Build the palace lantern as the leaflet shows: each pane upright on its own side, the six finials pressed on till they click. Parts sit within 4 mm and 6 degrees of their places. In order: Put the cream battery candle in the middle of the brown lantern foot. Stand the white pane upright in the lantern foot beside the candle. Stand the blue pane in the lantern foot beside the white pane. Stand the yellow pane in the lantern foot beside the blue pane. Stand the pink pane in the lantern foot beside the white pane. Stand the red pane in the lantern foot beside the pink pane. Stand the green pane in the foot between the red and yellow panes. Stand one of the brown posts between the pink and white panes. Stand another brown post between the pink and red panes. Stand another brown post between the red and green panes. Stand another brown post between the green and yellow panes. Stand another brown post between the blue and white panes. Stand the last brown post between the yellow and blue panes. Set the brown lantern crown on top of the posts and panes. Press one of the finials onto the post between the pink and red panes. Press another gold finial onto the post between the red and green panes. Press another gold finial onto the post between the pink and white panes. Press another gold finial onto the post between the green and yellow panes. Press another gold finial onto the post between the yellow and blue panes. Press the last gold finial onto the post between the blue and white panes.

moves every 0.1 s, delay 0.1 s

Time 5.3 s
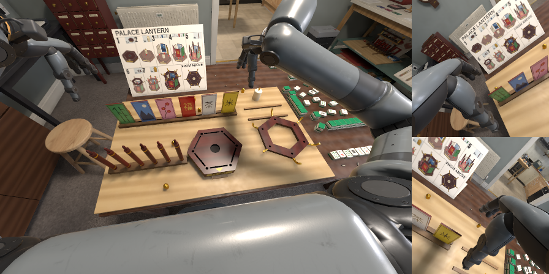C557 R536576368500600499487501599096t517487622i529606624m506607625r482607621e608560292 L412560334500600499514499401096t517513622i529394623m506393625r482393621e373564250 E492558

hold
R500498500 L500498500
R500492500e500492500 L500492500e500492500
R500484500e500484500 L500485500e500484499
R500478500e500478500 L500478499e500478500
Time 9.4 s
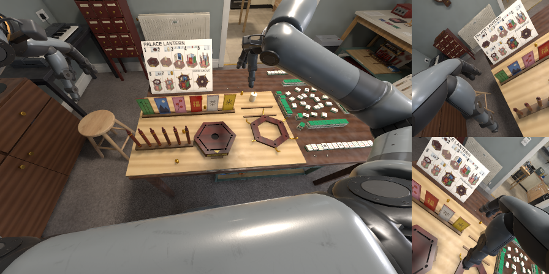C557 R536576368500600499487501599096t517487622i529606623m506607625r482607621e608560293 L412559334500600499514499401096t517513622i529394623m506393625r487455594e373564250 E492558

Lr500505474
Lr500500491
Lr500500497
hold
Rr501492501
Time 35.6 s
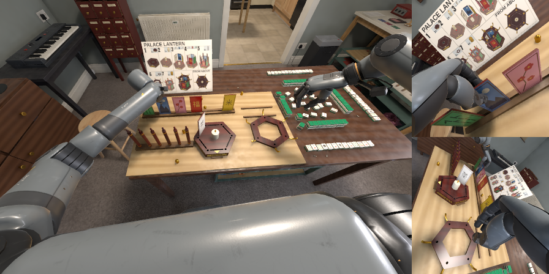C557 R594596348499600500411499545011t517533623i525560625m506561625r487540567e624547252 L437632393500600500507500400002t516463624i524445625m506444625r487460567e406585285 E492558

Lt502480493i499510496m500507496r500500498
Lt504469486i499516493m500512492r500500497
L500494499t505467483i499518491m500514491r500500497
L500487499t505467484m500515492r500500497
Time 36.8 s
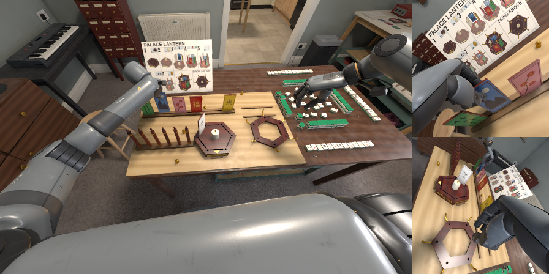C557 R594596347499600500411499545011t517533623i525560625m506561625r487540567e624547252 L437624393500600499507499400000t516460623i524445625m506445624r487459558e404583285 E492558

L500470500501500500500e493489503
L500457499501500501500e491484505
L501449498501500501500
L510447498501500501500
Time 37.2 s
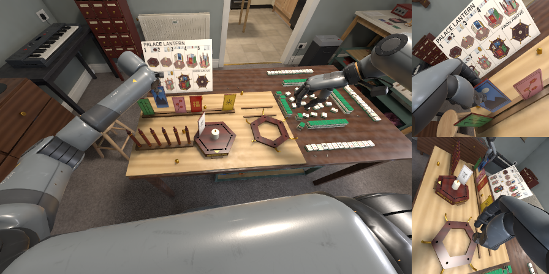C557 R594595348499600500411499545011t517533623i525560625m506561625r487540567e624547252 L437609393499600501507501400000t516460623i524445625m506445624r487458557e401576287 E492558

L519451497501500502500
L534463495501500502500
L545476493501500501500
L552489491501500501500
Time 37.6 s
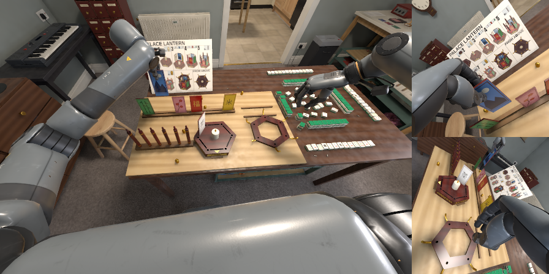C557 R594595348499600500411499545011t517533623i525560625m506561625r487540567e625547252 L447591391497600503507503400000t516460623i524445625m506445624r487458557e406571293 E492558

L554496491501500501500e523499513
L555499491501500501500e526498514
L555501491501500501500e528499513
L554504489501500501500e529501511
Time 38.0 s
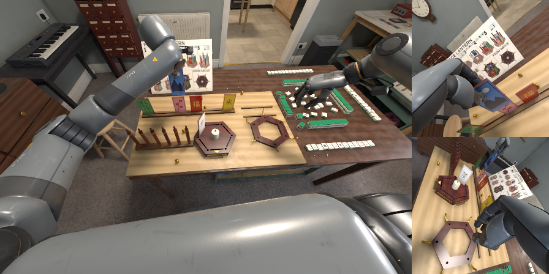C557 R594595348500600500411500545011t517533623i525560625m506561625r487540567e624547252 L471589388496600505507505400000t516460623i524445625m506445624r487458557e417571298 E492558

L552509485501500501500e527503508
L548516480501500501500t506469484r500499499
L544522477502501501500
L538529473
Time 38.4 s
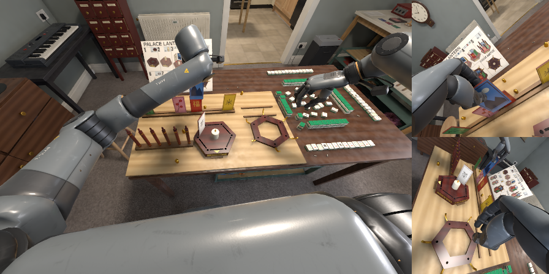C557 R594595347499600500411499545011t517533623i525560625m506561625r487540567e624547252 L492594380494600506507507400000t516460623i524445625m506445624r486457556e428574300 E492558

L533533471501500501500
L527535472
L522536476501500500500
L514533485e505513493
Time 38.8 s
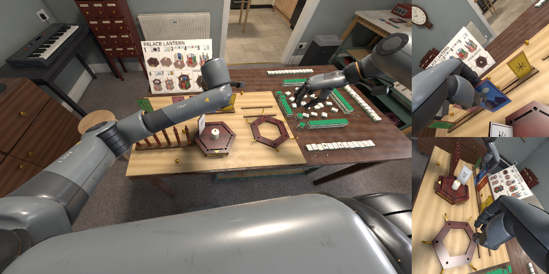C557 R594595348499600500411499545011t517533623i525560625m506561625r487540567e624547252 L506608369493599508507509401000t516460623i524445625m506445624r486457556e433583297 E492558

L507528493e502508495
L501517498
hold
hold
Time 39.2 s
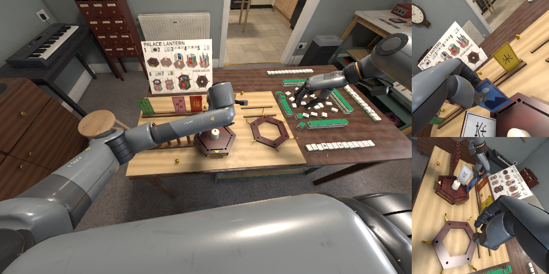C557 R594595347499600500411499545011t517533623i525560625m506561625r487540567e624547252 L509619366493599509507509401000t516460623i524445625m506445624r486457556e433585295 E492558

hold
hold
L502502499
L503504498499501501500
L503506498
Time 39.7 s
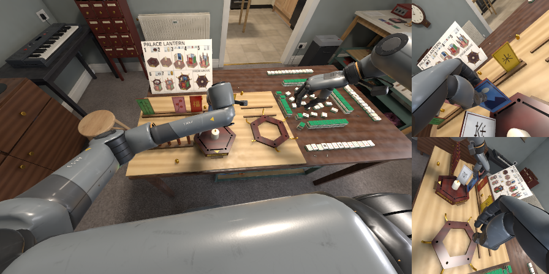C557 R594595347499600500411499545011t517533623i525560625m506561625r487540567e624547252 L509619365493599508506509401000t516460623i524445625m506445624r486457556e434585296 E492558

L501506499
L500506499
L500505500
L501505500
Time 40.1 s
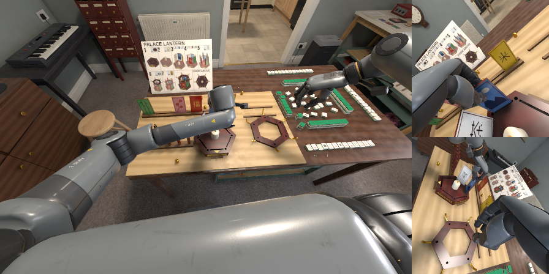C557 R594595347499600500411499545011t517533623i525560625m506561625r487540567e624547252 L509622365492599508506508401000t516460623i524445625m506445624r486457556e434586295 E492558

L502504500500500499500
L499503499500500498500
L496503499501500496500
L496502500
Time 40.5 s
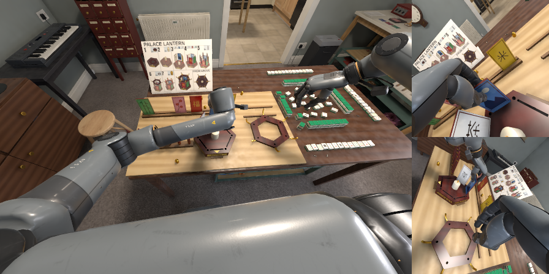C557 R594595347499600500411499545011t517533623i525560625m506561625r487540567e624547252 L509623365494600508506508401000t516460623i524445625m506445624r486457556e433587294 E492558

hold
hold
hold
L497502500500500498500t506474488i499516493m500513493
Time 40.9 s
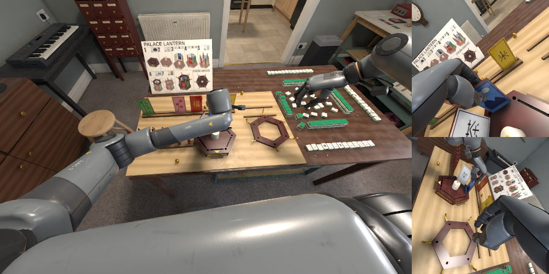C557 R594595348499600500411499545011t517533623i525560625m506561625r487540567e624547252 L509624365496600509506509401000t516460623i524445625m506445624r486457556e432588294 E492558

L495504500500500496500t505479491i499514494m500511494
L496504500t504481493i499512495m500509495
L499502500t503486496i499509497m500507497
Lt501495499i500503499m500502499
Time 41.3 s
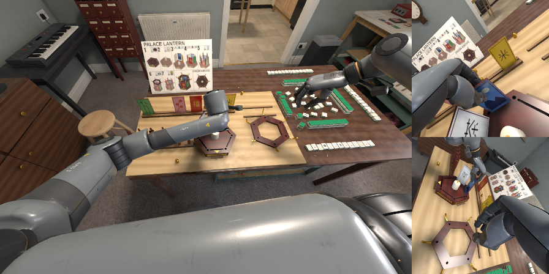C557 R594595348499600500411499545011t517533623i525560625m506561625r487540567e625547252 L508625365499600509506509401000t517461624i524445625m506445624r486457556e431589292 E492558

L501501500t500500499i500499500m500499500
Lt500500499i500499500m500499500
Lt500501499i500498499m500498499
Lt500502500i500498500m500498500
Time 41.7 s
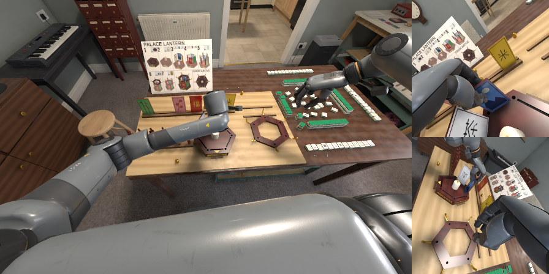C557 R594595348499600500411499545011t517533623i525560625m506561625r487540567e624547252 L508626365499600509506509401003t517463623i524443625m506443625r486457556e430589292 E492558

Lt500504500i500495500m500496500r500501502
Li500497500r500501505
Lm500498500r500501505
Lr500501505
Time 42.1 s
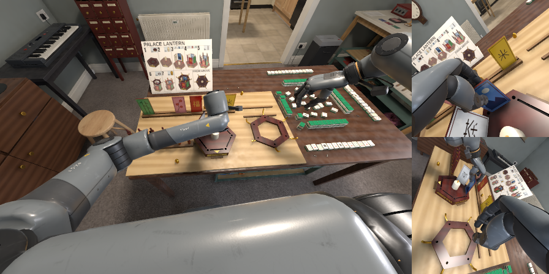C557 R594595348499600500411499545011t517533623i525560625m506561625r487540567e624547252 L508626365499600509506509401011t517467623i525439625m506440624r487458559e430589292 E492558

Lr500501505
Lr500501505
hold
hold
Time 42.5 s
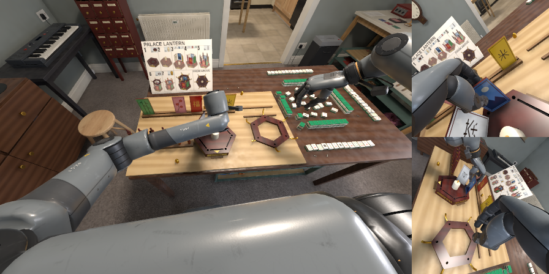C557 R594595348499600500411499545011t517533623i525560625m506561625r487540567e624547252 L508626365499600509506509401011t517467623i525439625m506439624r487459566e430589292 E492558

Lt500496500i500505500m500504500
hold
Lt500496500i499506500m500505500
Lt500496500i499506500m500505500
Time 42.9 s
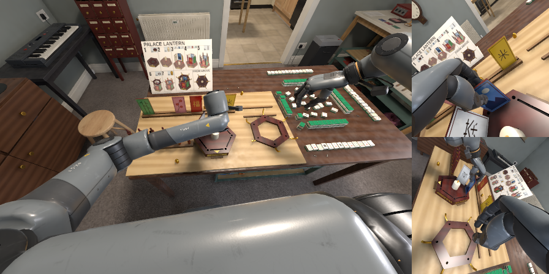C557 R594595348499600500411499545011t517533623i525560625m506561625r487540567e624547252 L508626365499600509506509401004t517464623i524444625m506443624r487459566e430589292 E492558

Lt500501500i500501500m500505500
Lt500498499i500503499m500500499
Lt501492497i500504498m500501498r500500499
Lt502487496i500506498m500503498r500500497
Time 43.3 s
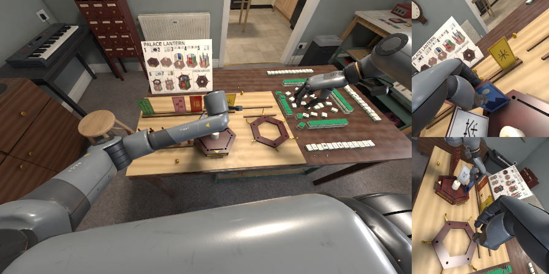C557 R594595348499600500411499545011t517533623i525560625m506561625r487540567e624547252 L508626365499600509506509401002t516464623i524446625m506445624r487459566e430589292 E492558

Lt502487496
Lm500505498r500500497
Lt501489497i499507497r500500497
Lr500500497
